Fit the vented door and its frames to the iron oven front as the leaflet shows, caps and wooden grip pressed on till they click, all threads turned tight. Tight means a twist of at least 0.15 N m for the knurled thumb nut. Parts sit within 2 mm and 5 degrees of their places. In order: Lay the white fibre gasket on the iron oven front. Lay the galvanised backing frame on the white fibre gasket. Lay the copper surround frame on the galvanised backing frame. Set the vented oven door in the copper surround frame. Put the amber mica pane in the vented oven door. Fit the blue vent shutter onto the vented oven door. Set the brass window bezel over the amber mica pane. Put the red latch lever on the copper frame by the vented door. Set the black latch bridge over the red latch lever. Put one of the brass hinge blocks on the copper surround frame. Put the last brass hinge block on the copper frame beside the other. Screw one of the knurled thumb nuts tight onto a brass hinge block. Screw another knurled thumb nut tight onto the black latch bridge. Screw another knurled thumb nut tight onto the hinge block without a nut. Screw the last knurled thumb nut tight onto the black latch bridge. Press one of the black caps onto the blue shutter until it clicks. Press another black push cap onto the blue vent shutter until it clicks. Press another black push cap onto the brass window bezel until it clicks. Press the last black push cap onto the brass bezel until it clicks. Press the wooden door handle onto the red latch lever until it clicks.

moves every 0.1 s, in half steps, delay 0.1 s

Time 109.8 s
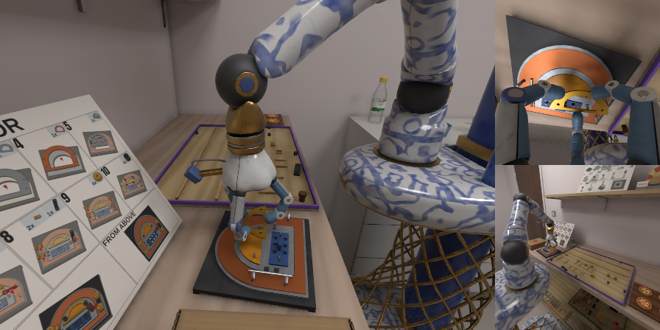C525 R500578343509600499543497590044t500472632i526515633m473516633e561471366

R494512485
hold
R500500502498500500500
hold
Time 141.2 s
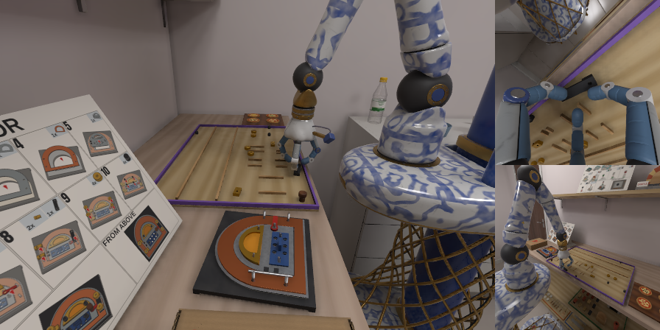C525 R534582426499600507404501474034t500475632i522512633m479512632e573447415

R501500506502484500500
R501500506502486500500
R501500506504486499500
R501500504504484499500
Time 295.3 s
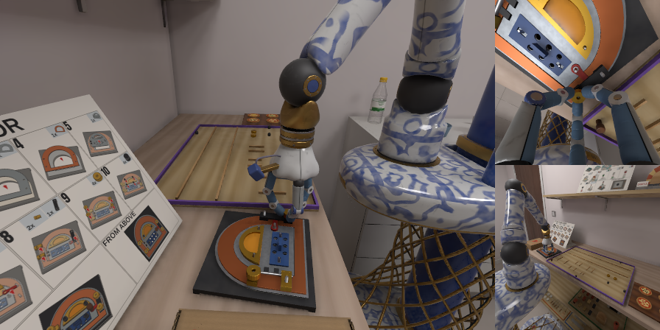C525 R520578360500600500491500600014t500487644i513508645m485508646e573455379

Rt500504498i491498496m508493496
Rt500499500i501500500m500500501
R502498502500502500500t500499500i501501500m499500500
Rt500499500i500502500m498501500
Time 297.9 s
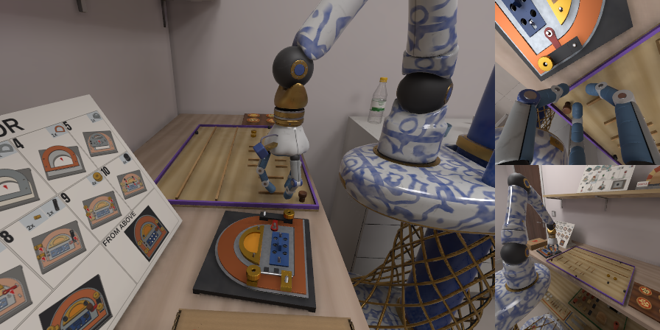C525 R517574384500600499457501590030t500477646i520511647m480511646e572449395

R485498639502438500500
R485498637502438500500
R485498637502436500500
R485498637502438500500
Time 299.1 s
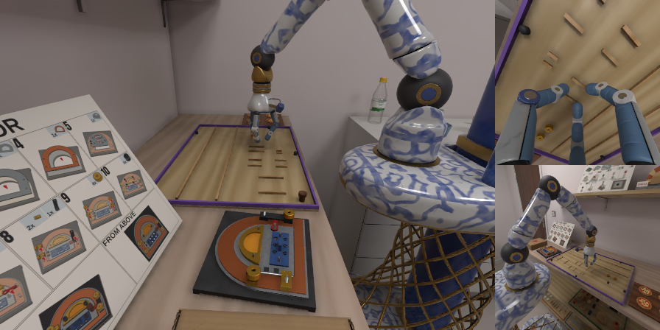C525 R507573470500600497402500479030t500477646i520511647m480511646e559458438

R485500633500440500500
R487506621500446500500
R490512600502454502500
R493522564502470502500
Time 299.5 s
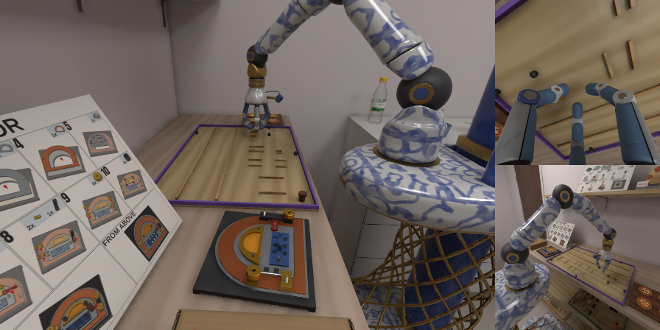C525 R505574496501600496419499442030t500477646i520511647m480511646e557468454

R496530531502486502500
R497524508
hold
hold
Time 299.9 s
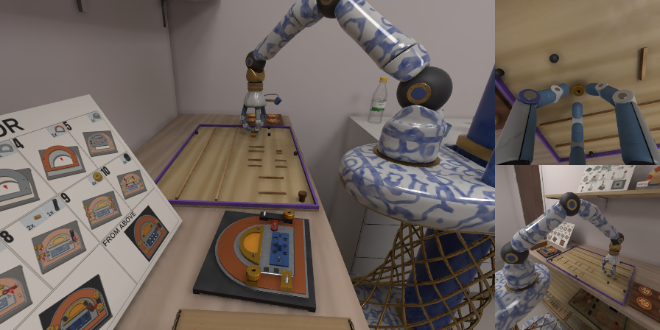C525 R504579502500600497425498434030t500477646i520511647m480511646e556471458

R500498498500500500500
hold
R500500498
R498512498500498500500
R495522497
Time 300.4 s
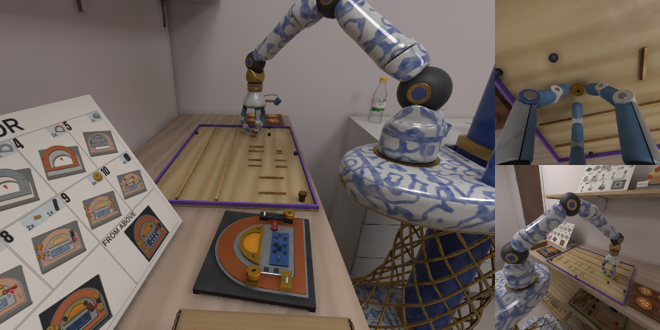C525 R504579502500600497425498434030t500477646i520511647m480511646e555472458

R495526497500498502500
R500520498
R502512500
hold
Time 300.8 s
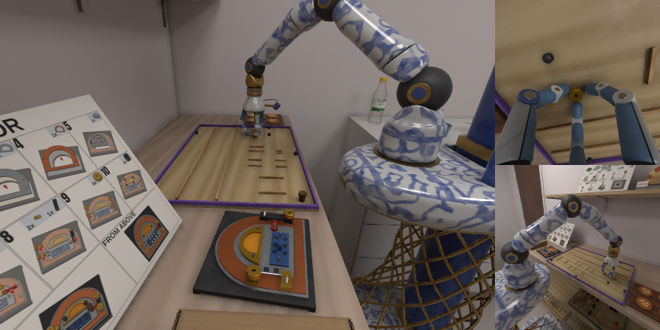C525 R503584502499600498426498433030t500477646i520511647m480511646e554473459

hold
Rt500502500i498499500m501499500
Rt500505500i496498500m504498500
Ri496498500
Rt500505500i496498500m504498500
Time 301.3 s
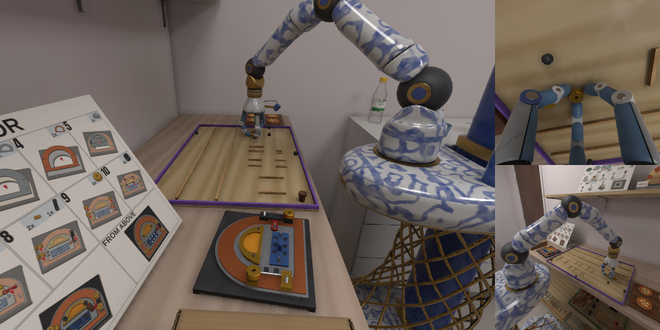C525 R503584502499600498426498433023t500481646i517510647m483510646e554473459

Rt500505500i496498500m504498500
Ri496498500m504498500
Rt500501499i498499499m502499499
Rt500504498i494497497m506496497
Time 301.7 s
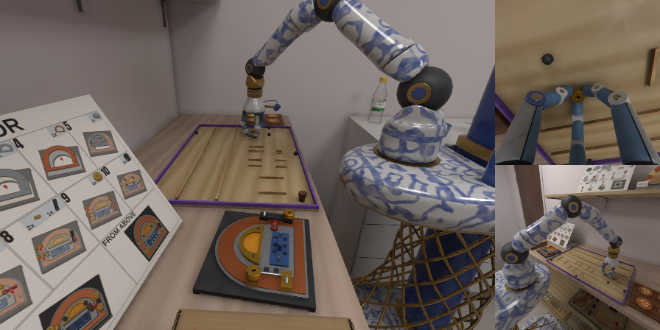C525 R503584502499600498426498433018t500484647i515509647m485509647e554473459

Rt500506497i492495495m508495495
hold
Ri493496496
R500490500i493497497
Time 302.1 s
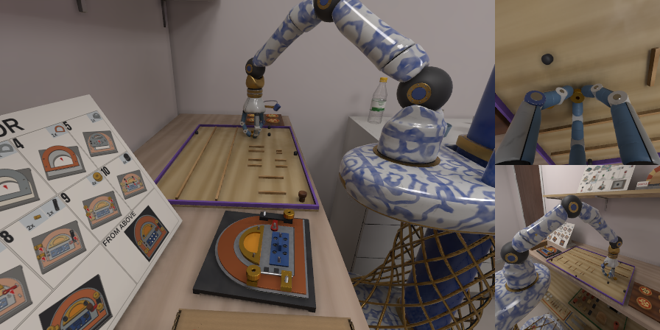C525 R503584502499600498426498433016t500484646i514507646m485508646e554473459

R500480500m507496497
R500476500
R500478500
R500484500
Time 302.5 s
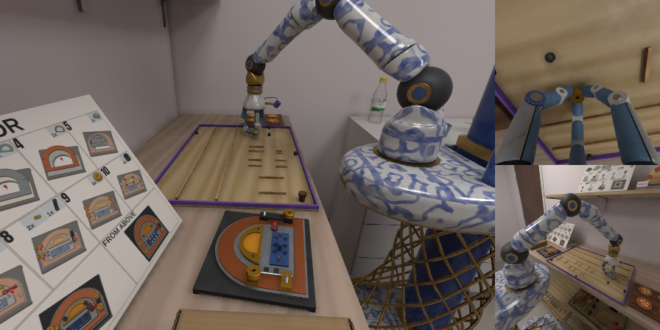C525 R503580502499600498426498433016t500484646i514508646m485509646e555472458

hold
hold
hold
R501480496500498500500
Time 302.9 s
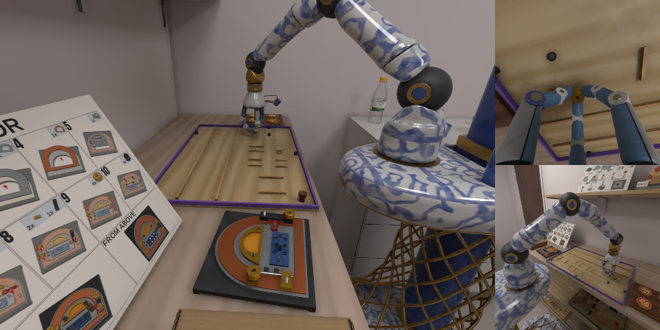C525 R503580502499600498426498433016t500484646i514508646m485509646e556471457

R502460484500492500500
R503460449500474500500
R504474413502456500500
R504488384502442500500
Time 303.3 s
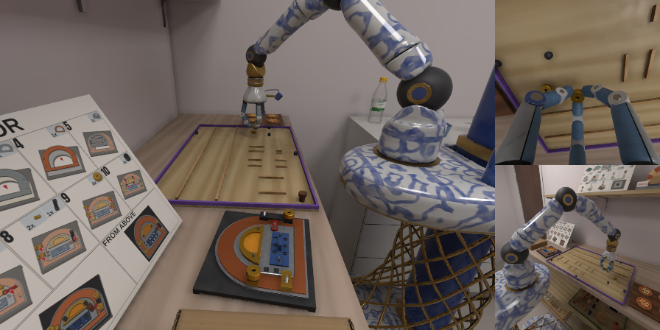C525 R504573492499600498439498421016t500484646i514508646m485509646e559464452

R506496372500434498500i493498497m507495496
R507500366500430498500
R507500364500430500500
R505500364500430500500
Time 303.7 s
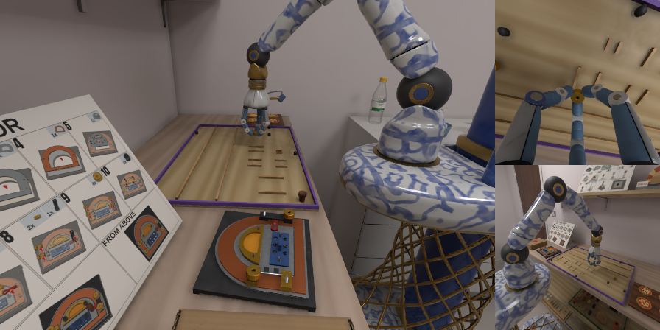C525 R505572465500600499483499402016t500484646i514508646m485508646e564456441

R505502364500430500500
R505502366500430498500
R505500366500430498500
R505500364500430500500
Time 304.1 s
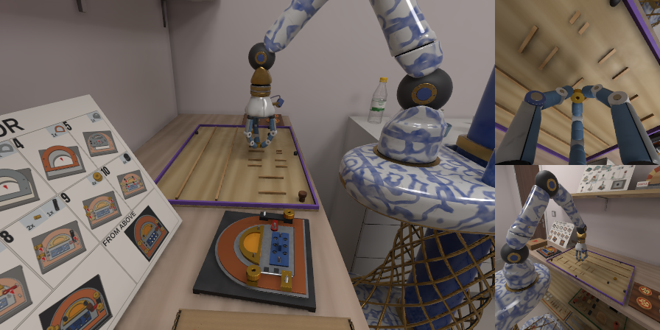C525 R507572437500600500533500406016t500484646i514508646m485508646e566452432

R505500364498432500500
R505500366498432500500
R503500366500432500500
R503500362500430500500
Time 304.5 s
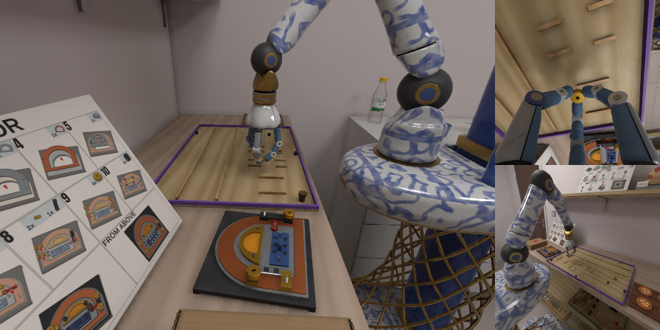C525 R508572408500600500574500433016t500484646i514508646m485508646e565451424

R503500362500430498500i494497497
R505500362500430498500
R505500364500432500500
R505500364500432500500
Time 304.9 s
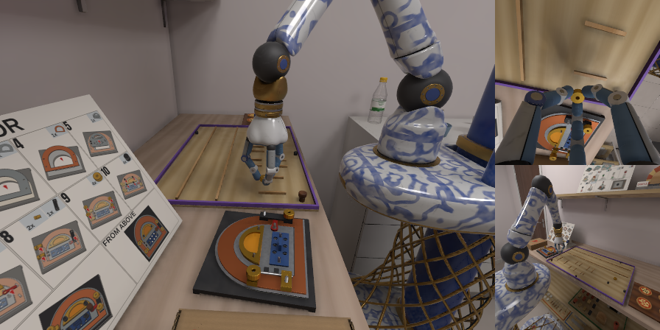C525 R509572379501600500597500478016t500484646i514508646m485508646e558454416

R503500364500432500500
R503500362498430500500e462532445
R505498362498432500500
R507498362500432500500
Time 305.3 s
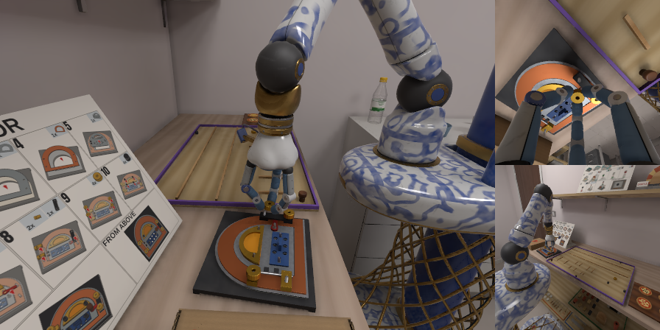C525 R510572351501600500596499527016t500484646i514508646m485508646e550461405

R505498366500434500500
R505500380500440502500
R504502402500450502500
R502508429498464500500
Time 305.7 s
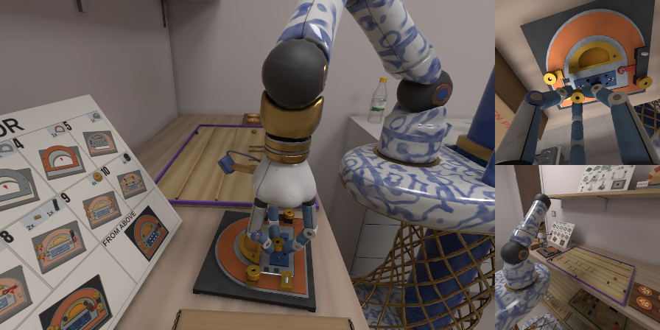C525 R512573327501600501576499565016t500484646i514508646m485508646e543471392

R500514458498478500500
R501510482
hold
Rt500506497i495497498
